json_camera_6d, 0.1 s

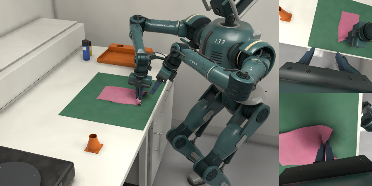R -3 19 1590, -7 86 51, 96 19 -20, 6. L 68 -25 1364, -45 70 56, 30 -47 83, 70. Base. Camera 824, 1 -87 -50
{"right": {"position": [-0.003, 0.019, 1.590], "rotation": [0.267, -0.478, 0.837, 0.961, 0.194, -0.196], "gripper": 0.006}, "left": {"position": [0.068, -0.025, 1.364], "rotation": [-0.840, -0.543, 0.000, 0.304, -0.470, 0.829], "gripper": 0.070}, "base": [0.000, 0.000, 0.000]}

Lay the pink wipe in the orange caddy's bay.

{"right": {"position": [-0.005, 0.014, 1.589], "rotation": [0.269, -0.480, 0.835, 0.961, 0.197, -0.196], "gripper": 0.004}, "left": {"position": [0.068, -0.025, 1.364], "rotation": [-0.840, -0.543, 0.000, 0.304, -0.470, 0.829], "gripper": 0.070}, "base": [0.000, 0.000, 0.000]}
